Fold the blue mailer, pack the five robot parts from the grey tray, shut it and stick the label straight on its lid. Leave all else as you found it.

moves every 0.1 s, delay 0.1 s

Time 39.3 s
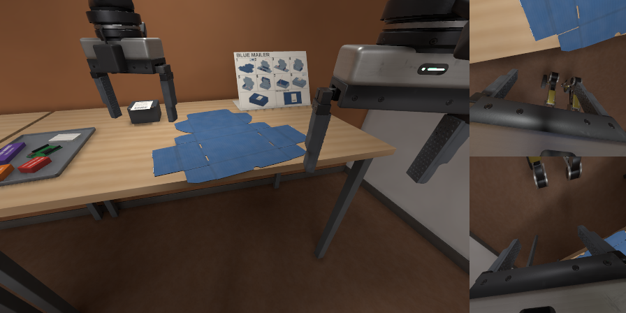C533 R539533291500600500401500517110e602490258 L456532332500600500599500483110e406490282 E510533

hold
R500498500 L500498500
R500494500e500494500 L500494500e500494500
R500488500e500488500 L500488500e500487500
R500483500e500482500 L500483500e500482500
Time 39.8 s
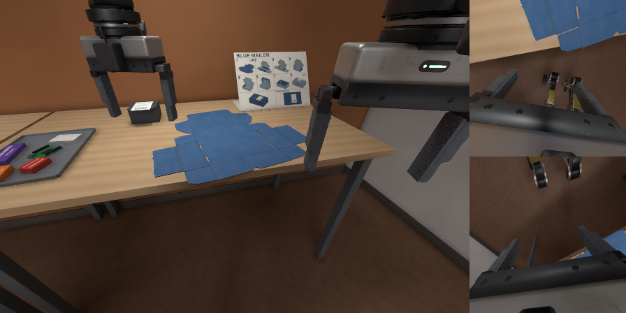C533 R539533291500600500401500517110e602490258 L456531332500600500599500483110e406490282 E510533

R500478500e500480500 L500478500e500480500
R500473500e499478500 L500473500e501478500
R500476500e499478500 L500476500e501478500
R500479500e500479500 L500479500e500479500
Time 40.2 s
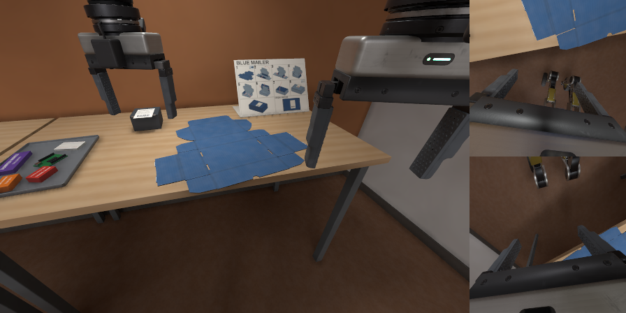C533 R539531291500600500401500517110e602490258 L456530332500600500599500483110e406490282 E510533

R500481500e500479500 L500480500e500479500
R500480500e500479500 L500479500e500479500
R500479500e500479500 L500479500e500479500
R500478500e500479500 L500479500e500479500
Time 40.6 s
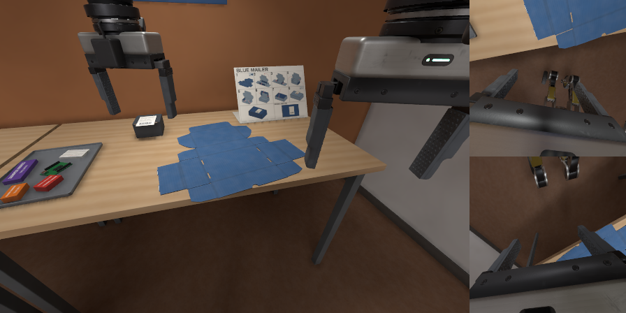C533 R539531291500600500401500517110e602490258 L456530332500600500599500483110e406490282 E510533

R500478500e500479500 L500479500e500479500
R500480500e500479500 L500480500e500479500
R500479500e500479500 L500479500e500479500
R500480500e500479500 L500479500e500479500
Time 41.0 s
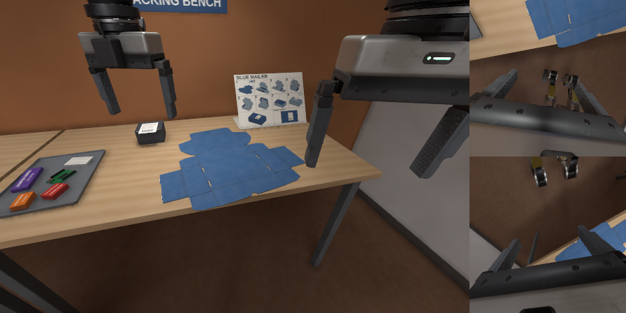C533 R539531291500600500401500517110e602490258 L456530332500600500599500483110e406490282 E510533

R500479500e500479500 L500479500e500479500
R500480500e500479500 L500480500e500480500
R500480500e500480500 L500481500e500480500
R500481500e500480500 L500481500e500480500
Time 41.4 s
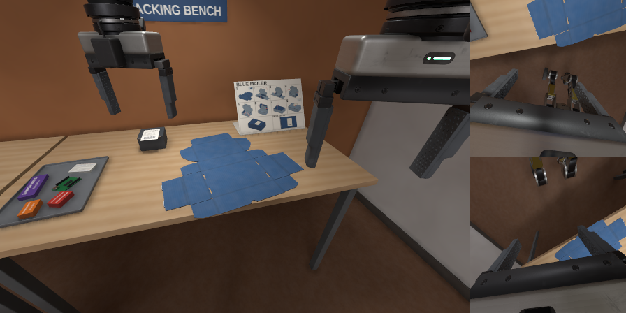C533 R539531291500600500401500517110e602490258 L456530332500600500599500483110e406490282 E510533

R500483500e501481500 L500483500e499481500
R500487500e501483501 L500487500e498483501
R500493500e501490501 L500494500e499490500
hold
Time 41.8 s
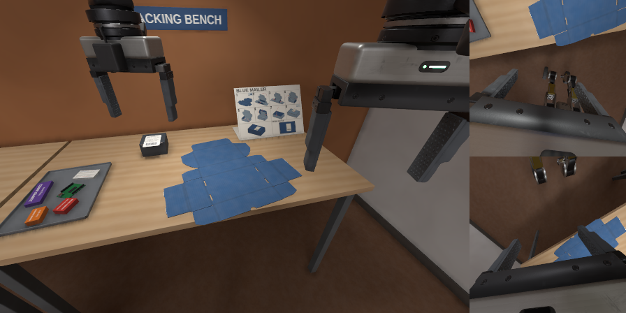C533 R539533291500600500401500517110e602490258 L456532332500600500599500483110e406490282 E510533

hold
hold
hold
R500500500 L500499500
B500500497
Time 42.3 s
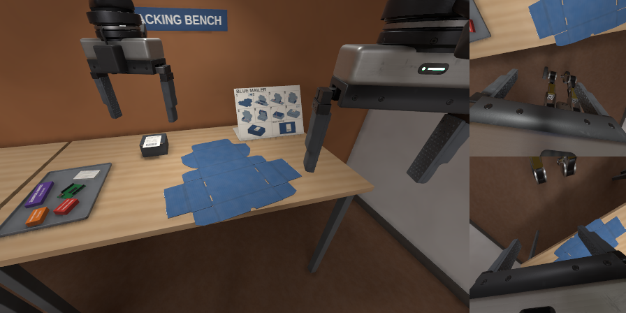C533 R539533291500600500401500517110e602490258 L456532332500600500599500483110e406490282 E510533

B500500488
B500500475
B500500462
L501500500 B500500452
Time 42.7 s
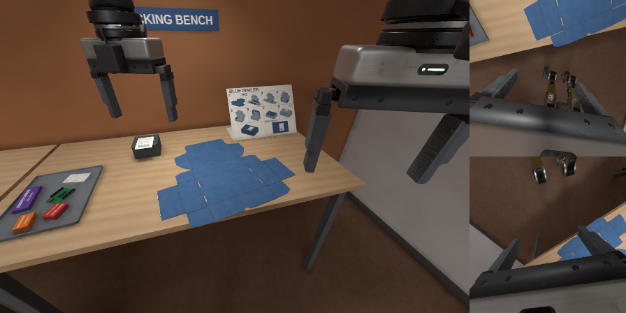C533 R539533291500600500401500517110e602490258 L456532332500600500599500483110e406490282 E510533

L501500500 B500500442
R501500499 B500500434
L501499500 B500500428
B500500425
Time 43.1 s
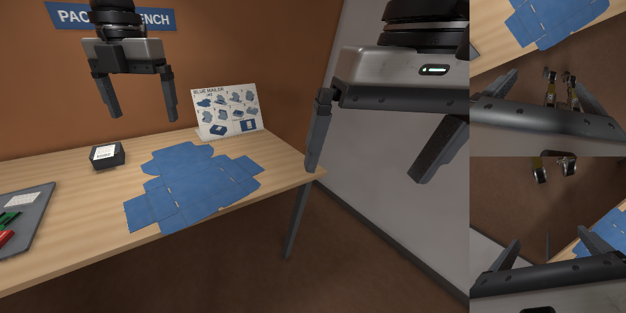C533 R539533291500600500401500517110e602490258 L457532332500600500599500483110e406490282 E510533

R500499500 L501500500 B500500423
B500500423
L500500500 B500500425
R500500500 B500500429
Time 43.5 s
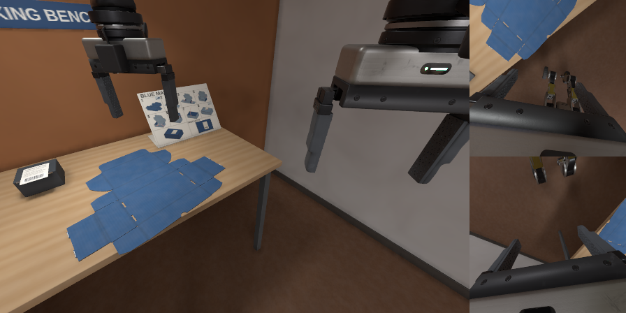C533 R539533291500600500401500517110e602490258 L457532332500600500599500483110e406490283 E510533

B500500435
B500500444
B500500454
R499500500 L499500500 B500500465
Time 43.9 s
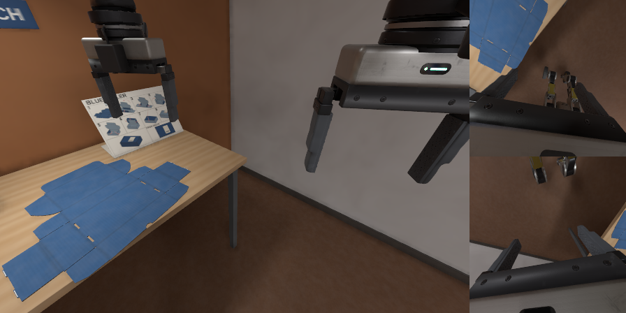C533 R539533291500600500401500517110e602490258 L457532332500600500599500483110e406490283 E510533

B500500477
L498500500 B500500489
R499500501 B506500498
B518500501
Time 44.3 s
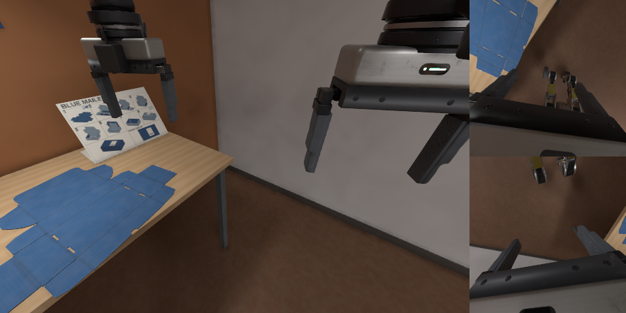C533 R539533291500600500401500517110e602490258 L456532332500600500599500483110e406490283 E510533

B533500501
R501501503 B546500501
B555500502
B559500502
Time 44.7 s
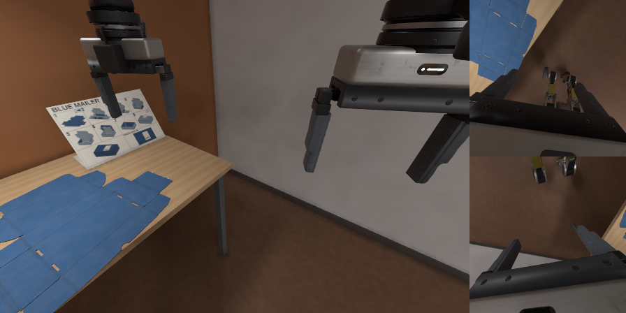C533 R539533291500600500401500517110e602490258 L456532332500600500599500483110e406490282 E510533

L500500500 B559500502
B554500501
B545500501
B533500501
